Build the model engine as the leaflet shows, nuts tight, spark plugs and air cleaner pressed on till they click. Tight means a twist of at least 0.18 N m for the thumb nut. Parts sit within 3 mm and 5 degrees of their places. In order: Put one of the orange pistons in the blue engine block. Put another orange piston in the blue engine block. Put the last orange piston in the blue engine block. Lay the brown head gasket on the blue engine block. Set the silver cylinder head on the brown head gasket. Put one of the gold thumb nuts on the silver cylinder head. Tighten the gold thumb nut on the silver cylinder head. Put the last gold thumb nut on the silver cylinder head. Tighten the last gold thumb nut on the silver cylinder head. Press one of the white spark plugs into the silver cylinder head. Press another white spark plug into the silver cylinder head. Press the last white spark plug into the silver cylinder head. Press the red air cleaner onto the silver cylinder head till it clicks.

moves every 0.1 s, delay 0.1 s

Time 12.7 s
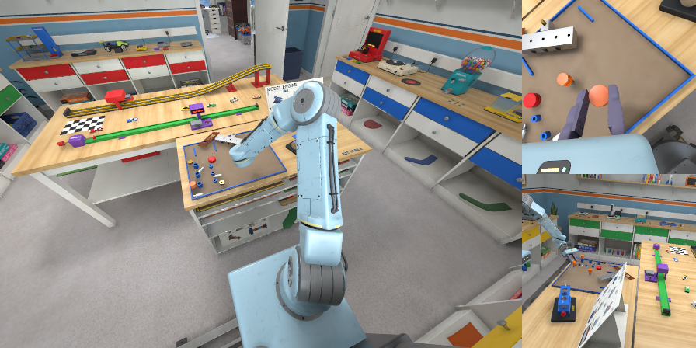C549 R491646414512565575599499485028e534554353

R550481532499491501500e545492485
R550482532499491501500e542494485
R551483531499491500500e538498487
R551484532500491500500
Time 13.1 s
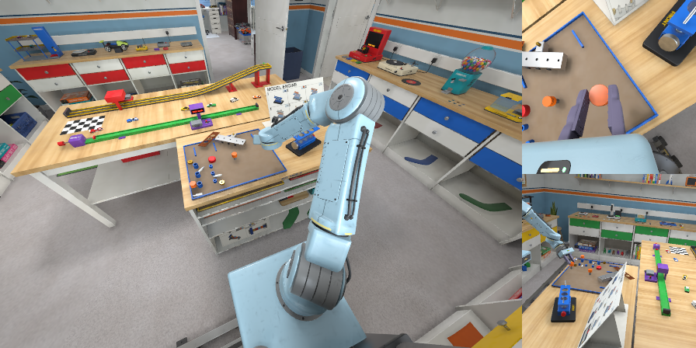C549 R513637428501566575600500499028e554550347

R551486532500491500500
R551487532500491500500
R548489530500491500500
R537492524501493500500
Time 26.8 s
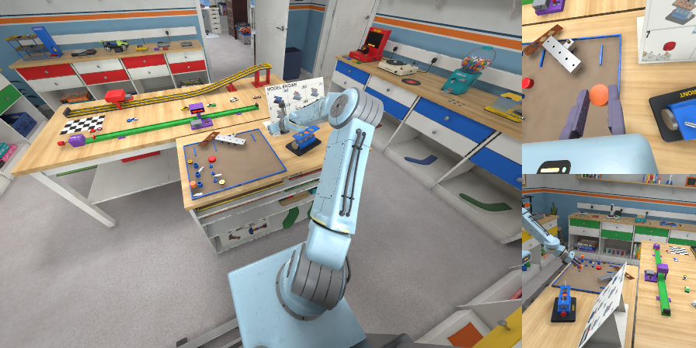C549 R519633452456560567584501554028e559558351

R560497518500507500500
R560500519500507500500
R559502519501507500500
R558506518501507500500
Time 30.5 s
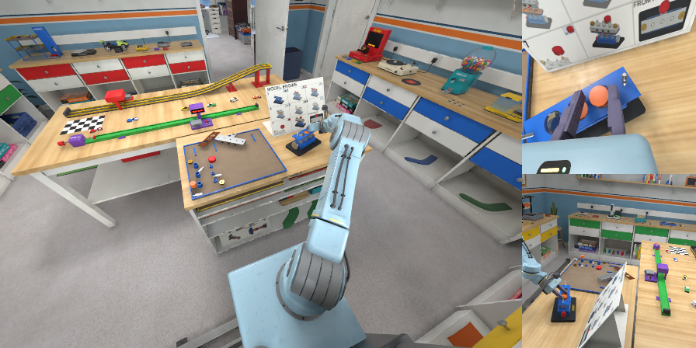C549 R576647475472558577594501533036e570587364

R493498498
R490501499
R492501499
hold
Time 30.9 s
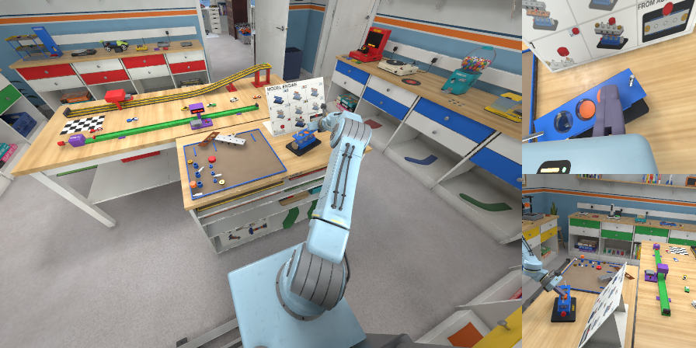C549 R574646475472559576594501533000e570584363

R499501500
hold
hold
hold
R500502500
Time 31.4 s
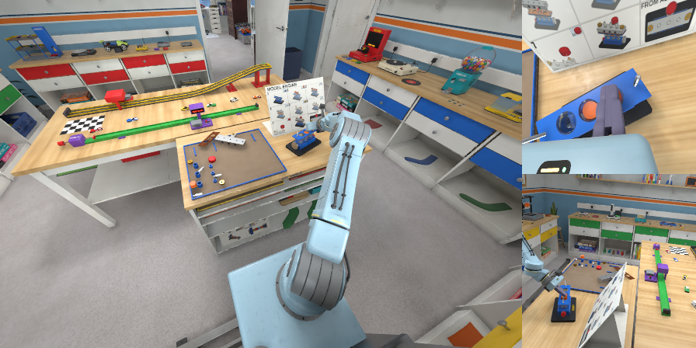C549 R572646475473559576594501533000e569584363

R500504500
R500505500
R500506500
R500507500
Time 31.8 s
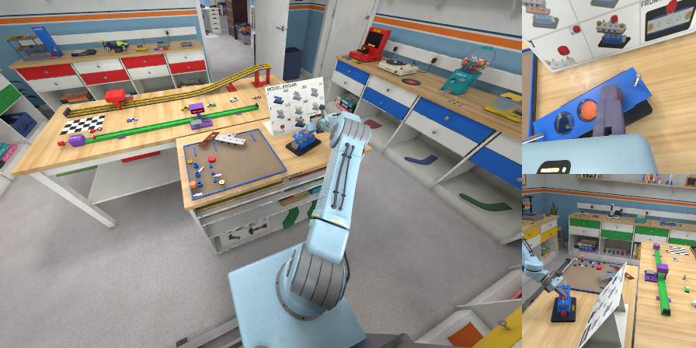C549 R572647475473558576594500533000e569584363

R500507499
R500506499
R500507499500500500500
R500507500
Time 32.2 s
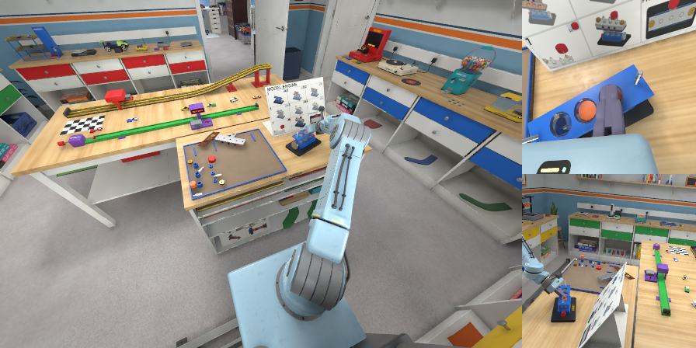C549 R572649475473558577594500534000e570586364

R500508500
R500500500500500500500
R500500500499500500500
hold
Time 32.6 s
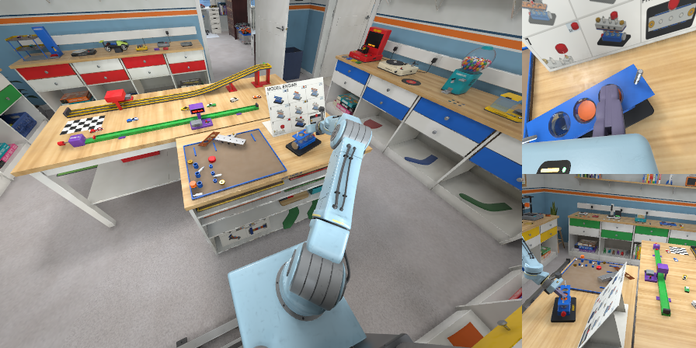C549 R573649475473558577594500533000e571586363

hold
hold
hold
R500496500
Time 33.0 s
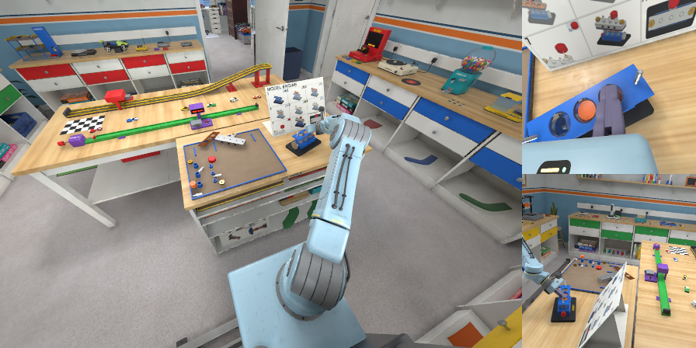C549 R573649475473558577594500533000e570586363

R499490499
R496481498
R491477495499499499536
R478479487497497496500
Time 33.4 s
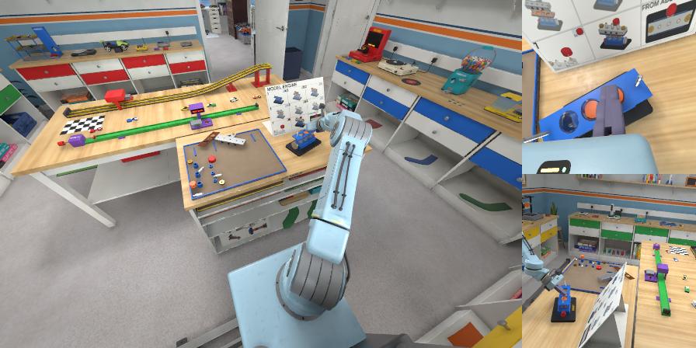C549 R571644474472558576594500534000e569583363

R465485480496495494500
R453492474496493493500
R449498471495492493500
R446499469494491493500
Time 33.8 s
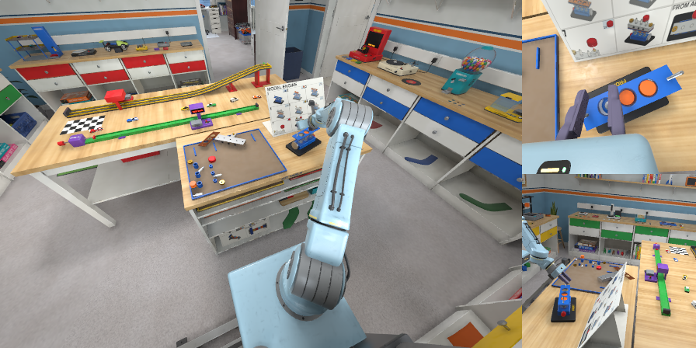C549 R555639464472565571591494542036e561568358

R446500469494491493500e472473488
R446502469495491493500
R445503469495490493500
R445503469494490494500
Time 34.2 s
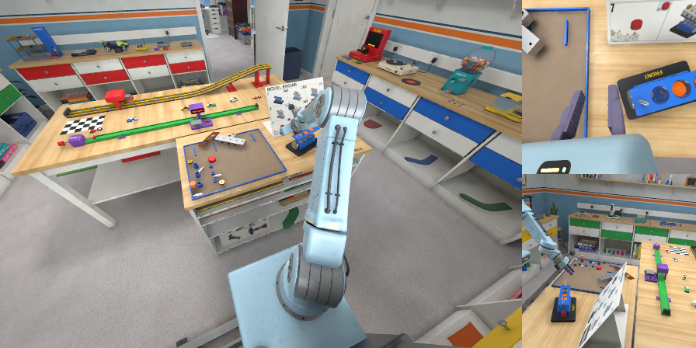C549 R531639450470573561583488554036e549556353

R446503469494491494500
R447504469495490494500
R445505468495490494500
R446506469495490495500
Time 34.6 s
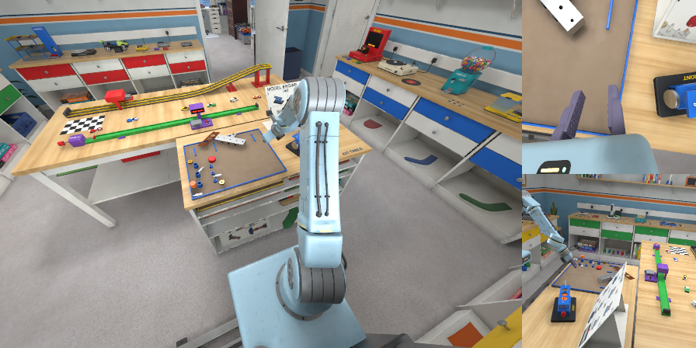C549 R508640436469580551572485567036e533549348

R446506469495490495500
R447506469494490496500
R446506469494489496500
R447508469495489496500e468500490
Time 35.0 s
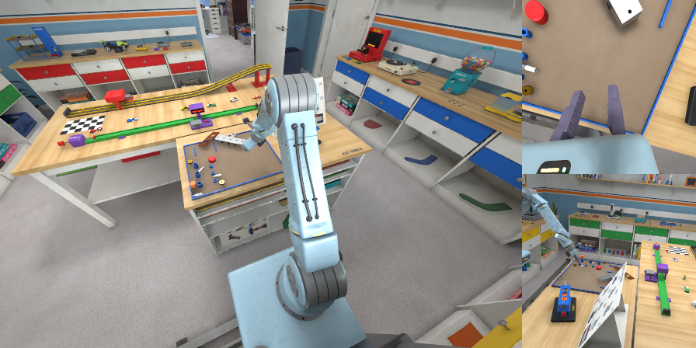C549 R484643422468586539560487579036e516546343

R446508468495489496500
R447508469495489497500
R446509469496489498500
R447509470496489498500
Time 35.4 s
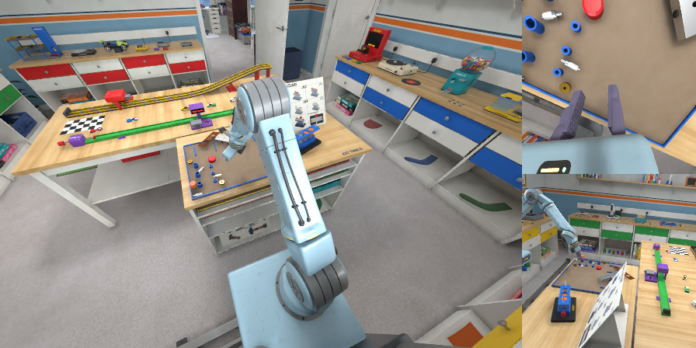C549 R460646408467590527545490589036e502546338

R447510469495489498500
R446511469495489498500
R448512470496489498500
R451511471496489499500
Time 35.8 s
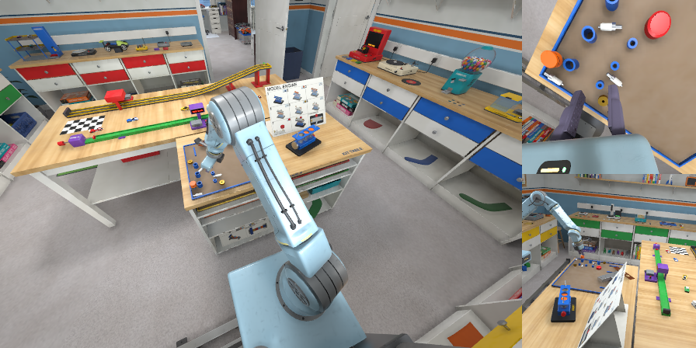C549 R437651394466593515529495596036e487550334

R456511474496490500500
R467509480497493500500e485511499
R480506488498496500500
R491502495499498500500
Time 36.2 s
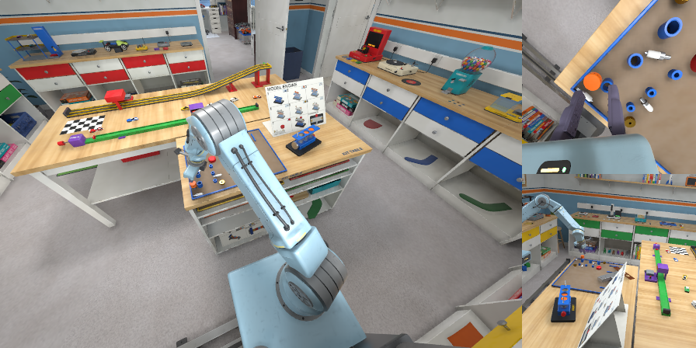C549 R421655384466594506517499599036e478556332

hold
hold
hold
hold
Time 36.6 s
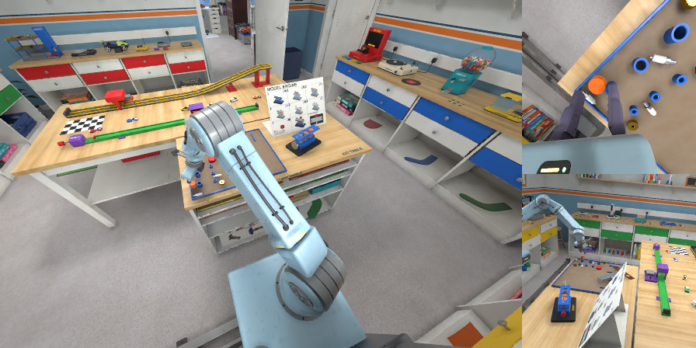C549 R419656383466594505516500599036e476557332

R500502499
R499504498
R499508496
R499512495
R499514497
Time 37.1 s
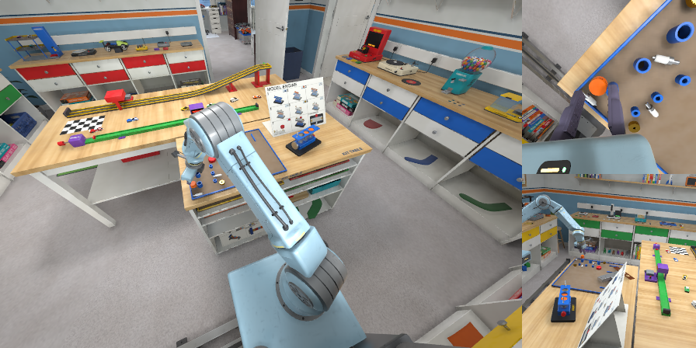C549 R419658382466594505516500599036e476557332

R499513498
R500510499
R500506499
R500503500
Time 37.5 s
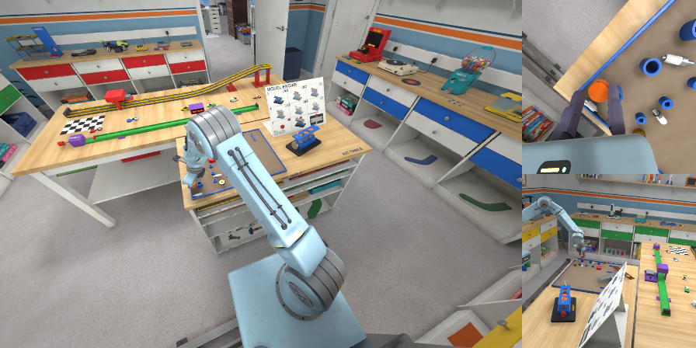C549 R418663381466594505516500599036e475560333

hold
hold
R500500500500500500464
hold
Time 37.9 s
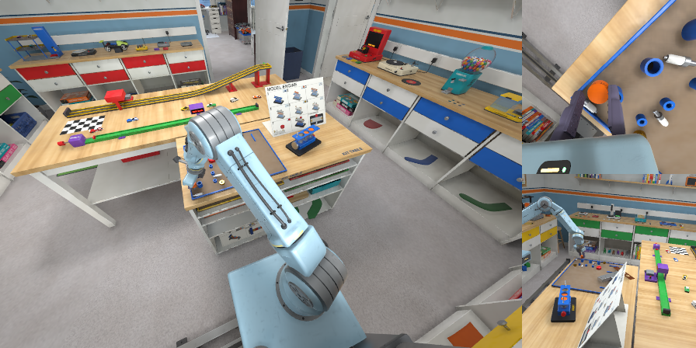C549 R418664381466594505516500599036e474560333

hold
hold
hold
hold
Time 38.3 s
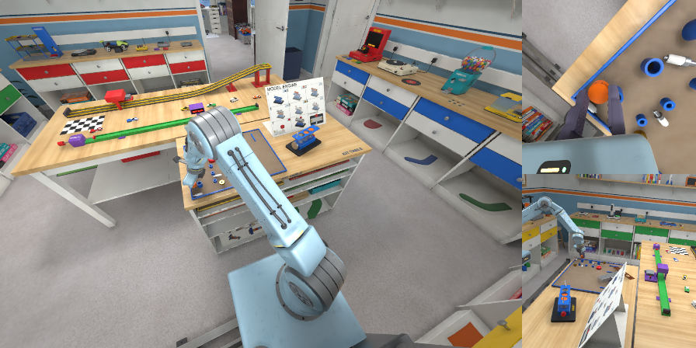C549 R418664381466594505516500599028e474560333

hold
hold
R500495500
R502489500
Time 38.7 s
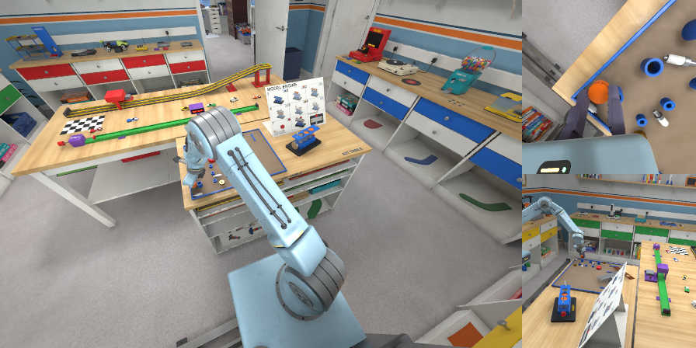C549 R418664381466594505516500599028e474560333

R507481503500502500500
R514477507499505499500
R528479514498510498500
R541482521497514497500
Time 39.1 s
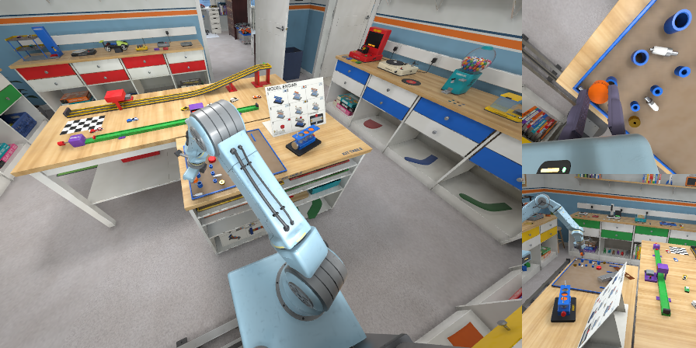C549 R422657383467594506519500598028e477556331

R550485526497517496500
R553487528497519496500
R555488529498520497500
R557488529498520497500e519493506
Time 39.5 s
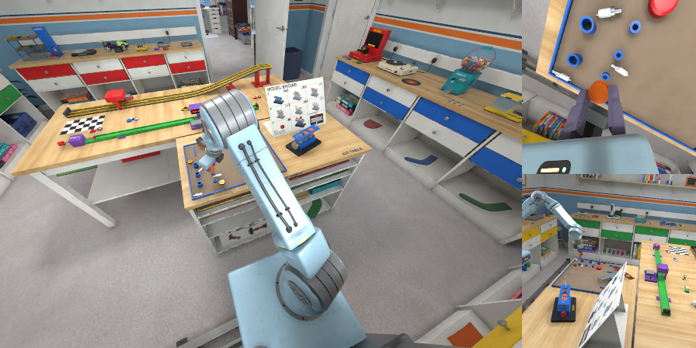C549 R445649395474596510546503589028e484550331

R556487528499521497500e518494507
R556487529499521497500
R554488528499520497500
R556488529500520497500
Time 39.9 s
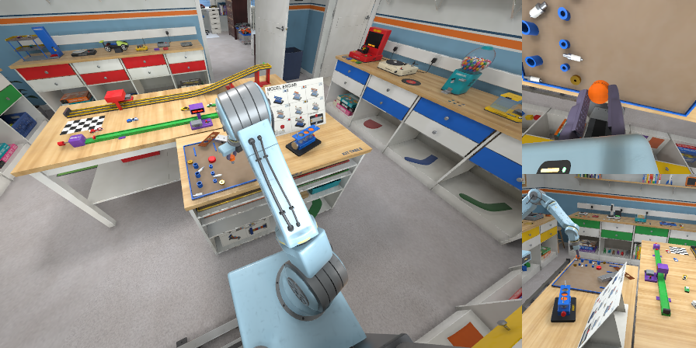C549 R469643408482597515572502570028e491548334

R555488527501519498500
R554488528501520498500
R555488528501520499500
R554488528501520499500
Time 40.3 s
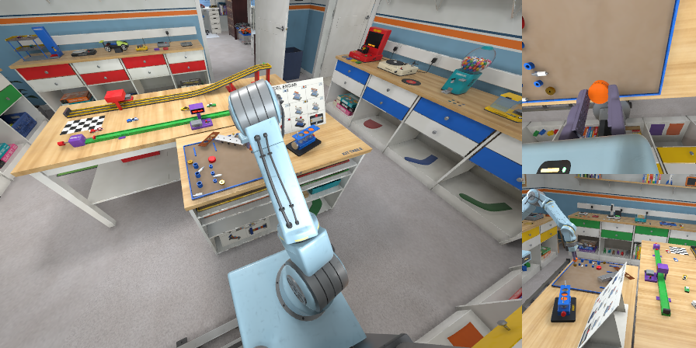C549 R491639419489598519588500548028e497549339

R556487529502520499500
R555488529502520499500
R556487528503520499500
R556487528504520499500e522512518
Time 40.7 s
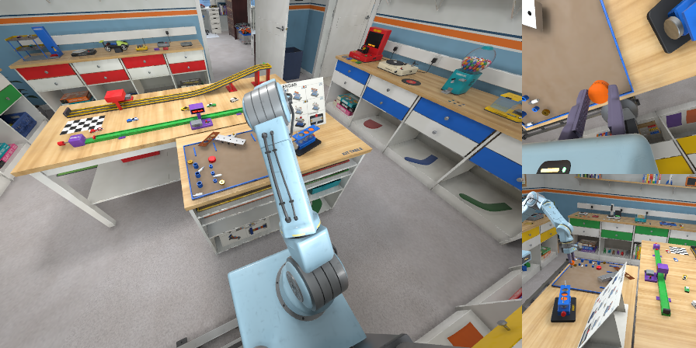C549 R518632433498597524599498516028e504552346

R555487528504520500500e525514519
R556488528504520500500e525517521
R554489528504519500500
R551491527505518500500
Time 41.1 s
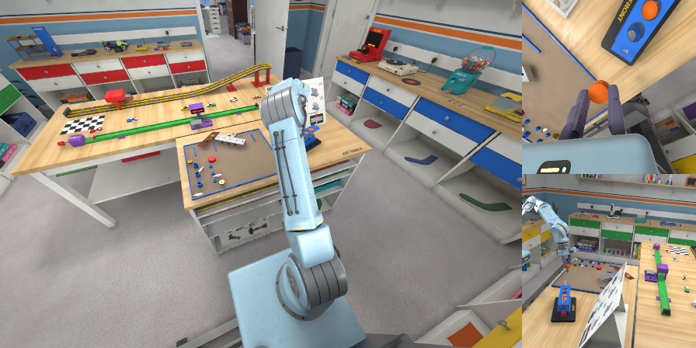C549 R542627446506596528599498485028e514559354

R542500521504514500500
R529511515503510500500
R516522509502506500500
R505528503
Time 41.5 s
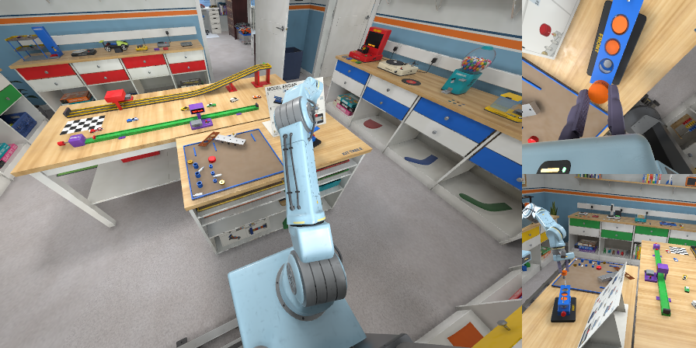C549 R558629454512594531594499466028e524568362

R500524500
R500516500
R500507500
hold
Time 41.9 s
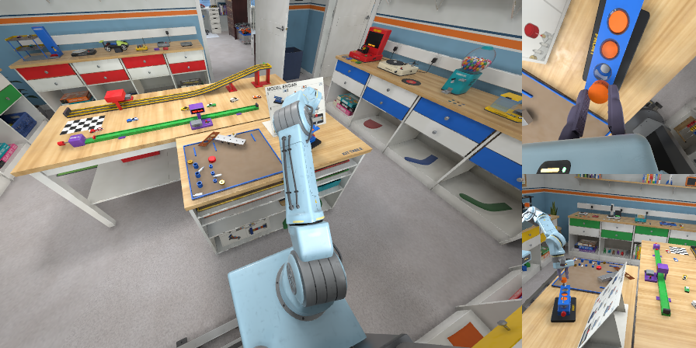C549 R559638455512594532594500465028e524572365

hold
hold
R501503503
R503506506501500500500
R504513508
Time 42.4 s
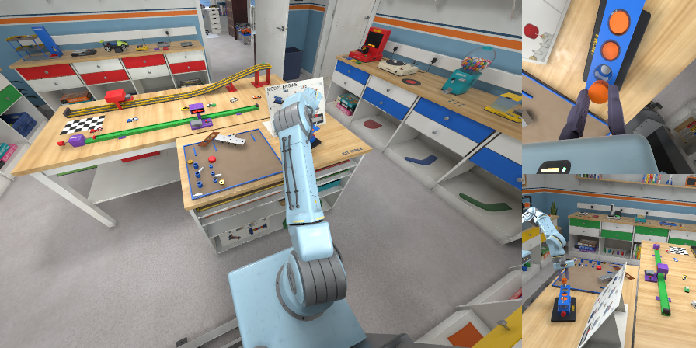C549 R559639456512594532594500465028e524573365

R504516509
R503519506
R501516502
R499513500
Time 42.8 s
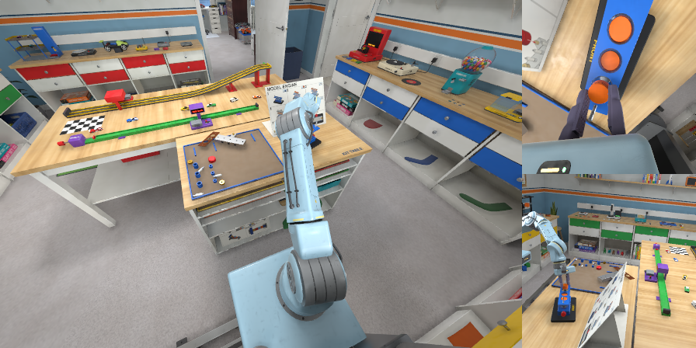C549 R560645458512594532594500465028e526579368

R499510500
R500506500
R499506500
hold
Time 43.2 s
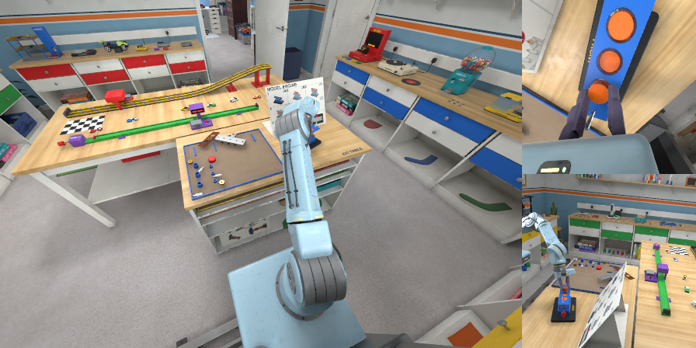C549 R561649459512594533594500465028e526581369

hold
hold
R500500500500500500500
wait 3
R500500500500500500510
R500500500500500500508
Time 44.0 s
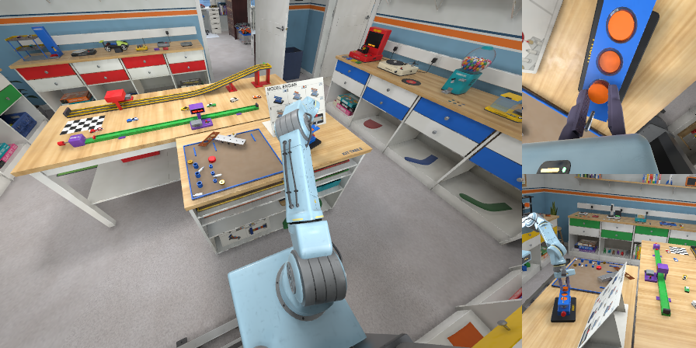C549 R561649459512594533594500465028e526581369

hold
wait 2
R500500499
R500498499
R500493499
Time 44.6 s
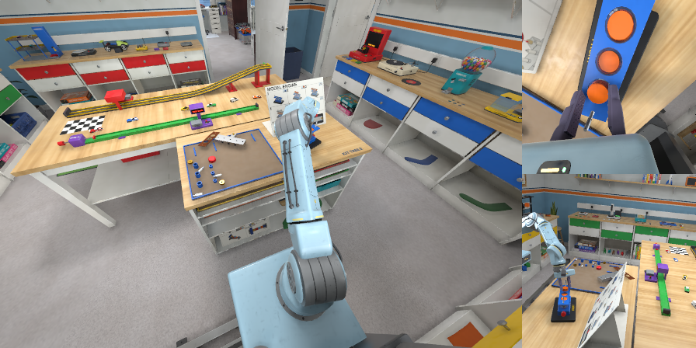C549 R561649458512594533594500465036e526581369

R499491500499500500464
R495494502
R492499504
R492501504
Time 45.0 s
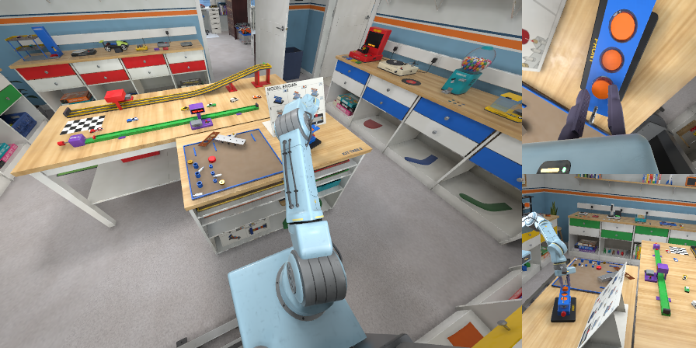C549 R559647459512594532594500465022e525580368

R494502503
hold
hold
hold
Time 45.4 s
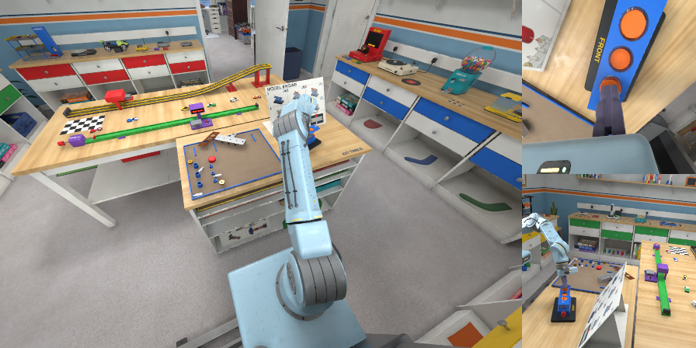C549 R557647460512594532594500465000e524581369

hold
R500502500
R500504500
R500506500
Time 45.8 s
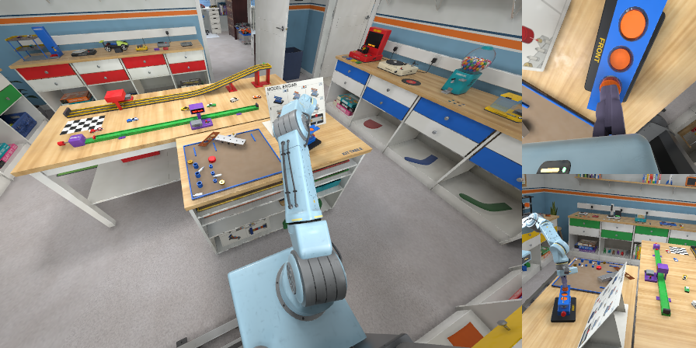C549 R557647460512594532594500465000e524581369

R500508500
R500509500
R500499501
hold
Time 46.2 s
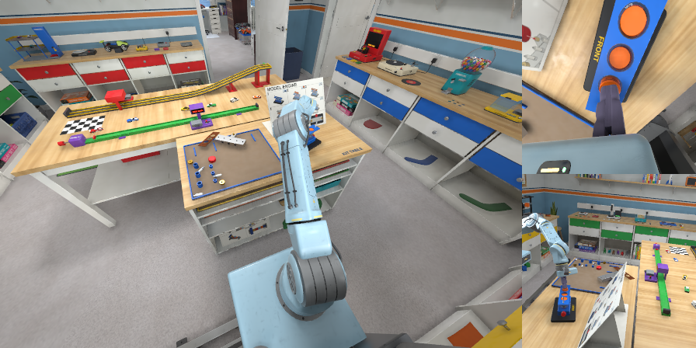C549 R557648460512594532594500465000e524582369

hold
hold
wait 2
R500501500
R500503500
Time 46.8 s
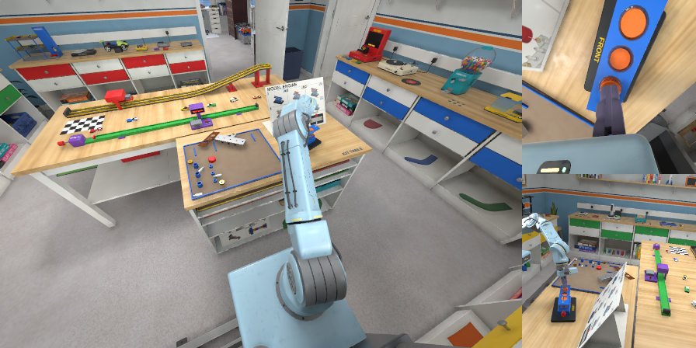C549 R557648460512594532594500465000e524582369

R500505500
R500505500
R500507500
R500510500
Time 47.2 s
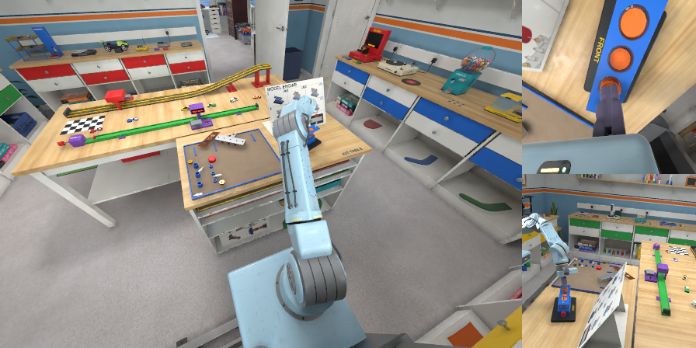C549 R557648460512594533594500465000e524582369

R500512500
R500513500
R500512500
R500510500
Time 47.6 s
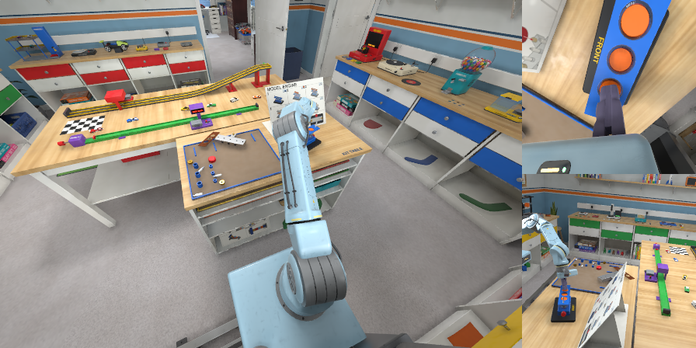C549 R557651460512594533594500465000e524583370

R501510500
R501510500
R501512500
R500501501500500500500
R500501500
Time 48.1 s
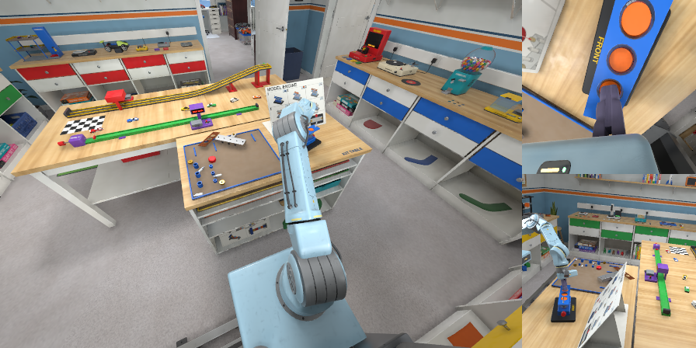C548 R557652460512594533594500465000e524584370

hold
hold
hold
hold
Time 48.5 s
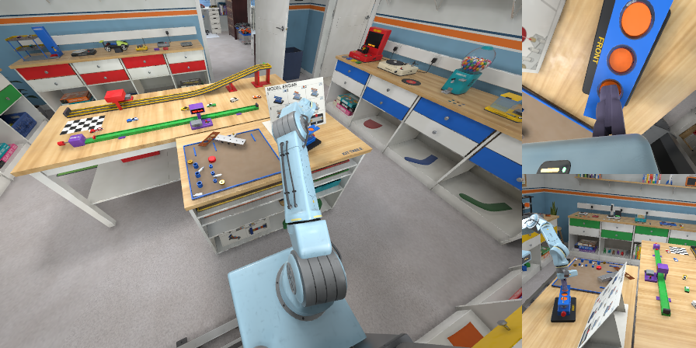C549 R557651460512594533594500465000e524583370

R501497499
R501492499
R500481500
R500473500
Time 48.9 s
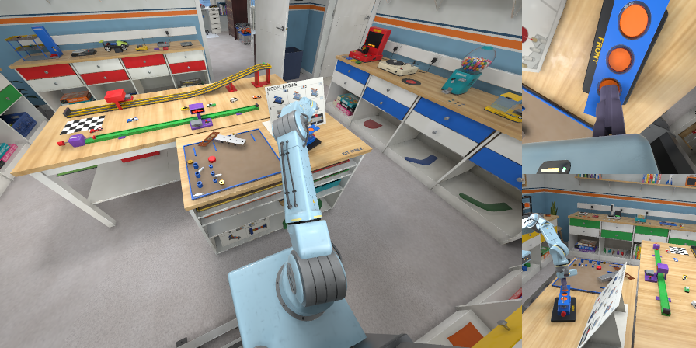C549 R557649460512594533594500465000e524582369

R500467500
R500467500
R500473500
R500482500
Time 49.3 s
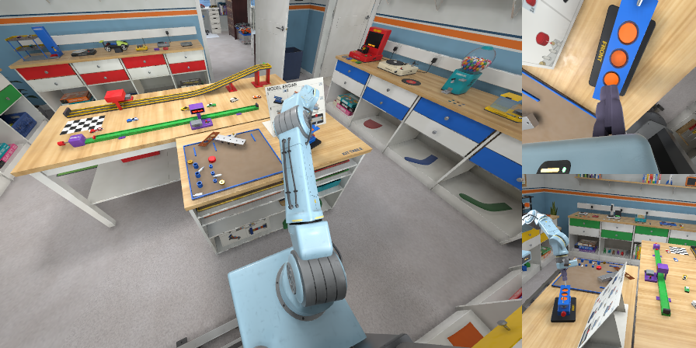C549 R557635460512594533594500465000e525577367

R500491500
hold
hold
hold
B500503500
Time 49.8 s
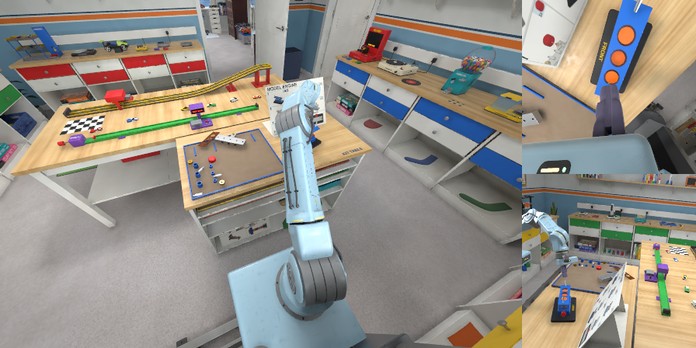C549 R557632460512594533594500465000e525575366

B500512500
B499525500
B499538500
B500548500
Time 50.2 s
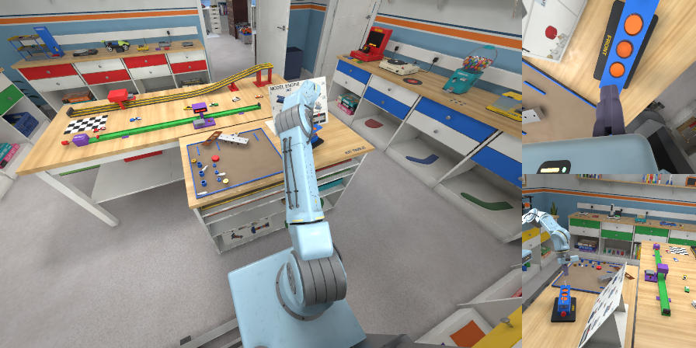C549 R557632460512594533594500465000e527576367

B499556500
B498559500
B499561499
B499557499
